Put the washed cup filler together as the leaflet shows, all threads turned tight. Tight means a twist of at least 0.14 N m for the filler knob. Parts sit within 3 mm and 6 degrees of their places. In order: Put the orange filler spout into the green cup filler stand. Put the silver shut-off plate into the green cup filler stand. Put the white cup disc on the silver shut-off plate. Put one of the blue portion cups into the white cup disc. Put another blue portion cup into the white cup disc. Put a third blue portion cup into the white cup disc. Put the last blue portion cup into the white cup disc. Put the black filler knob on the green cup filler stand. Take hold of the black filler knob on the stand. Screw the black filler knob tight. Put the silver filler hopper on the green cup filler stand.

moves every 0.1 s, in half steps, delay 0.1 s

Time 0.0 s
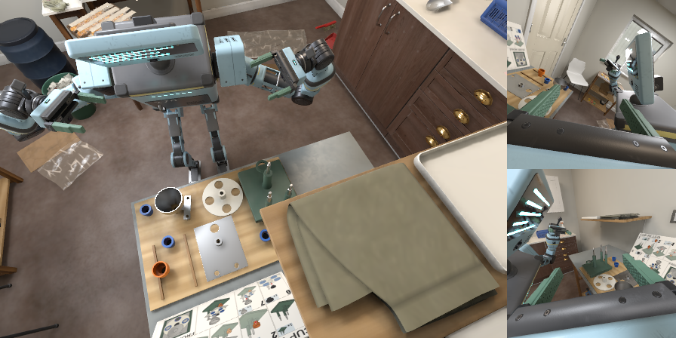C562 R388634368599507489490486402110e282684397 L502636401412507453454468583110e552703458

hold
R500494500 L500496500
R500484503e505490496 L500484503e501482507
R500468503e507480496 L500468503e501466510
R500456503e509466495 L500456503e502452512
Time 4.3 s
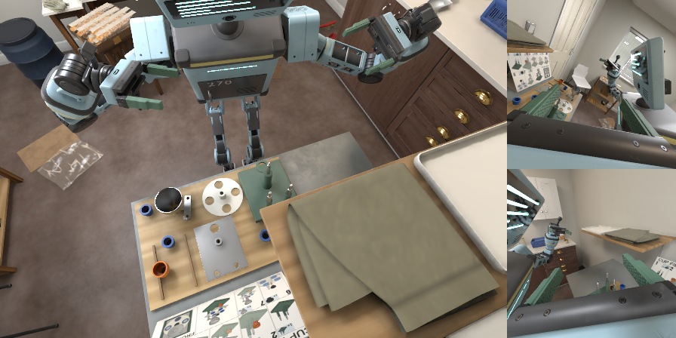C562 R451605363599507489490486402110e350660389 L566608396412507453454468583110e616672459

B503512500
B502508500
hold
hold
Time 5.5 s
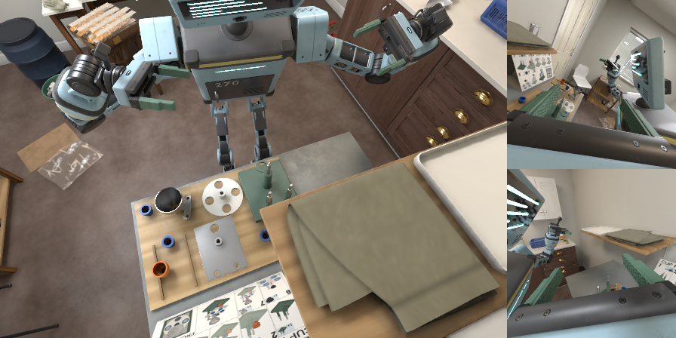C562 R457606362599507489490485402110e356660389 L572608396412507453454468583110e622672458

R484544453501510504500
R480556439502518509500
R475568430505524512500
R471574422506530513500
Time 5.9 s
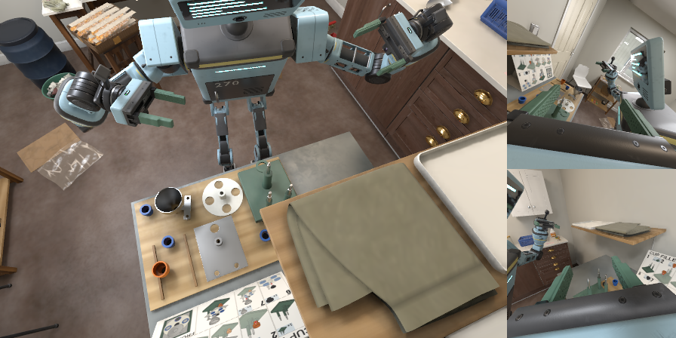C562 R453616351597511480482487403072e355663392 L572608396412507453454468583110e623672458

R469580419507534515500
R469580419510538515500
R467580420513540515500
R467582420514542517500
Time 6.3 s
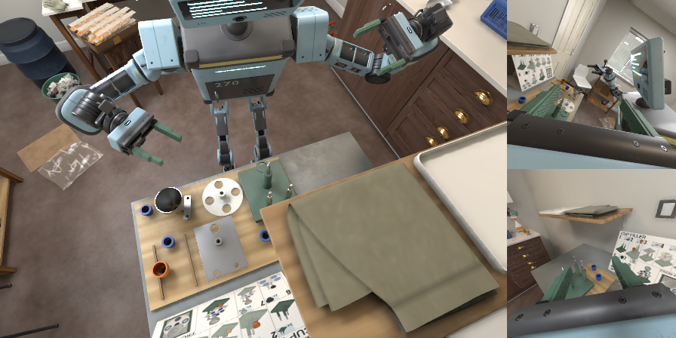C562 R447633334587523457459490410072e350662399 L572608396412507453454468583110e623672458

R466582422514542517500
R466580422516542516500
R464582423517544511500
R464582423517544511500
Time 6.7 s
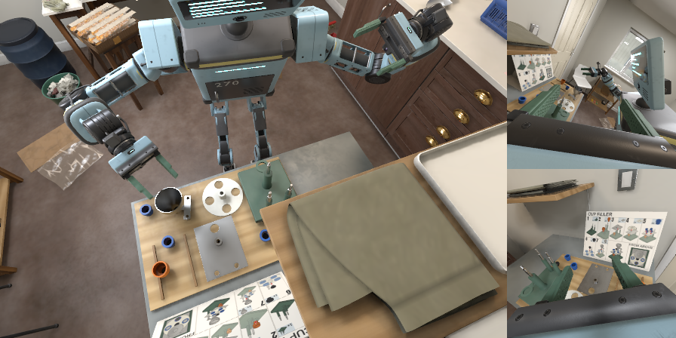C562 R439651317568538437434493425072e350662399 L572608396412507453454468583110e623672458

R466582425519544510500
R466580425519542510500
R467580426519542507500
R467580426518540506500
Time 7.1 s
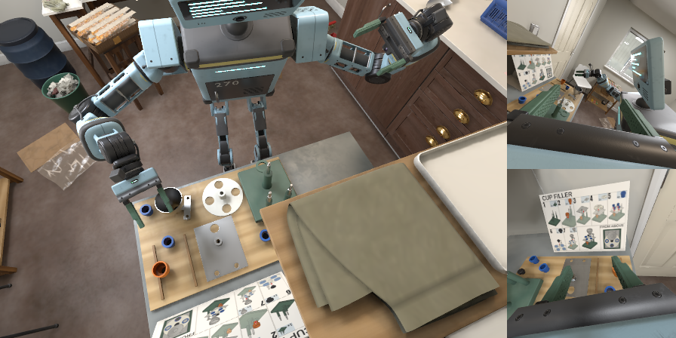C562 R432668301542552426415496448072e356668393 L572608396412507453454468583110e623672458

R469580429518536503500
R471578431517534502500
R474574438514530501500
R480566449511524501500
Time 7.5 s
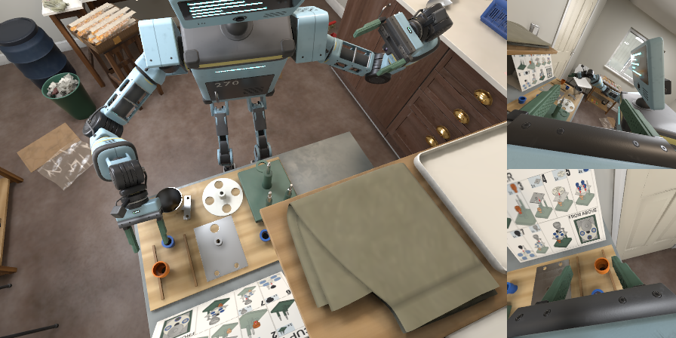C562 R425685286521562425404499472072e366674385 L572608396412507453454468583110e623672458

R486554462508516501500
R491546474506510501500
R494534487503506500500
R499524496
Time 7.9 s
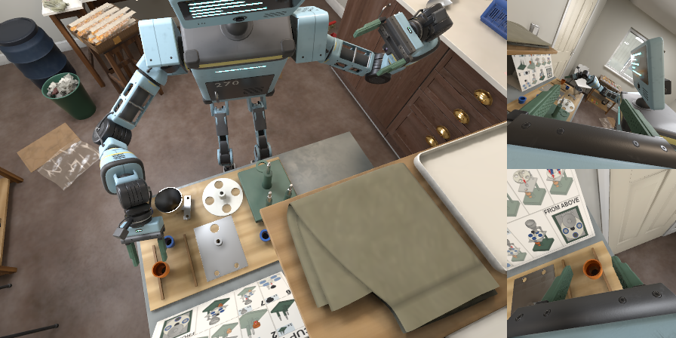C562 R422697278513567427401500483072e373678381 L572608396412507453454468583110e623672458

R500510500
hold
hold
hold
R506514492
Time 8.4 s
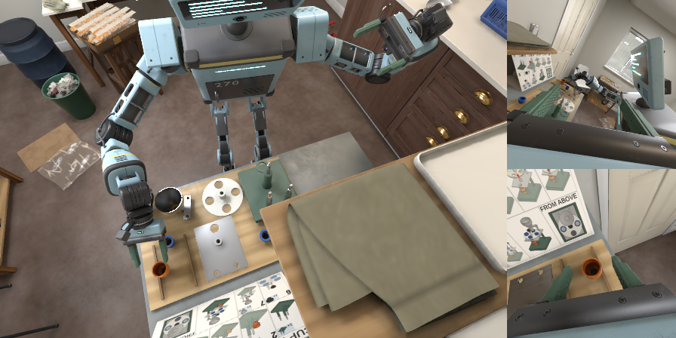C562 R422699278513567427401500483072e373679381 L572608396412507453454468583110e623672458

R513530484
R514544483
R508550485
R504548492
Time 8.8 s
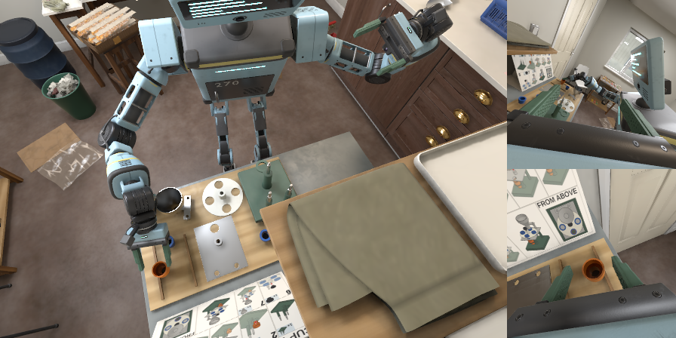C562 R424704275513567427401500483072e376681380 L572608396412507453454468583110e623672458

R501538494
R500526497
R500518497
R500510497
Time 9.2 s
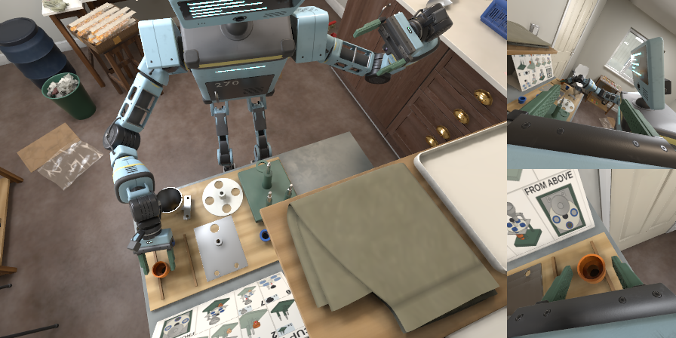C562 R425713274513567427401500483072e378684380 L572608396412507453454468583110e623672458

hold
hold
R501498502500500500470
hold
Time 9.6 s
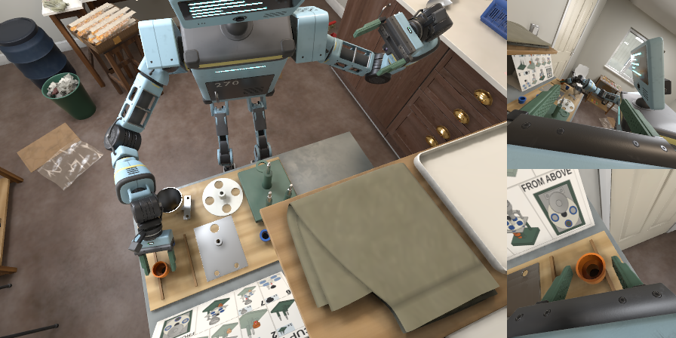C562 R425714274513567427401500483072e379685380 L572608396412507453454468583110e623672458

hold
hold
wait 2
R499500498500500500494
hold
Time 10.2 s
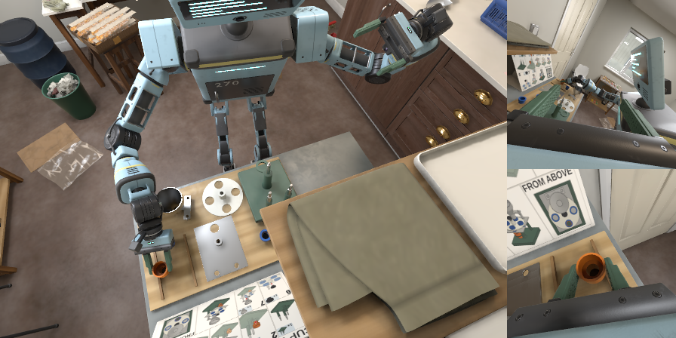C562 R425714274513567427401500483047e379685381 L572608396412507453454468583110e623672458

R500500500
hold
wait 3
R500486500
R504470502
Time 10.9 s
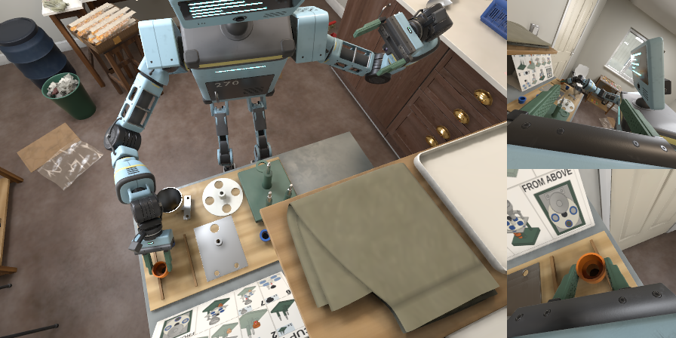C562 R425714274513567427401500483047e379685381 L572608396412507453454468583110e623672458

R514454507500496500500
R525448518500494500500e491478492
R548444533500490500500
R567448549500486500500
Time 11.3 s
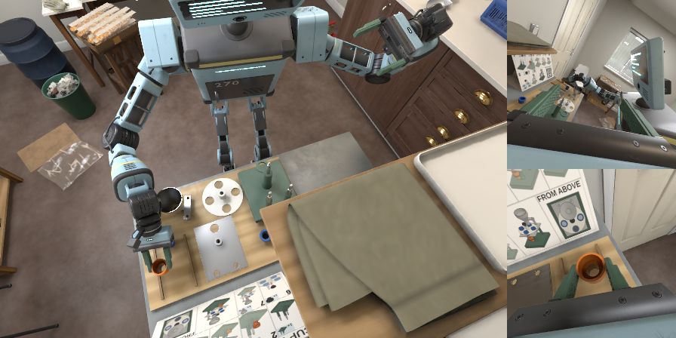C562 R428705276514567427402500481047e378681379 L572608396412507453454468583110e623672458

R578458560500484500500
R582466564500482500500
R585472570501480502500
R583476574501478502500
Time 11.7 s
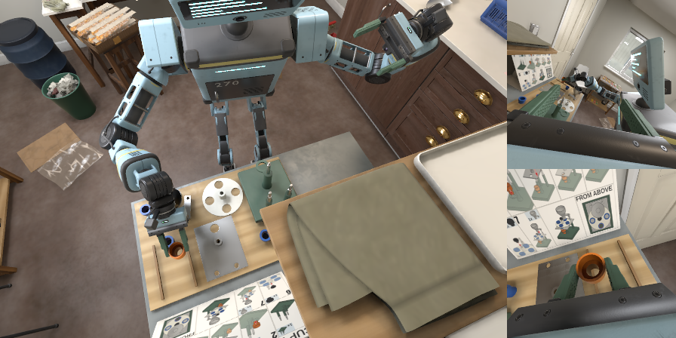C562 R443696287522567429405500470047e378681379 L572608396412507453454468583110e623672458

R583480577500478500500
R581482578502478499500
R579484580502476499500
R578484581500476500500
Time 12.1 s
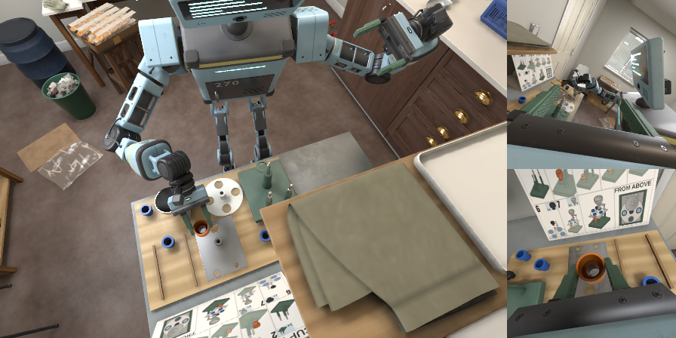C562 R461691304533567434411500455047e381682378 L572608396412507453454468583110e623672458

R578486584500478500500
R576486585500478500500
R573488585500478500500e533502486
R572490586500478500500
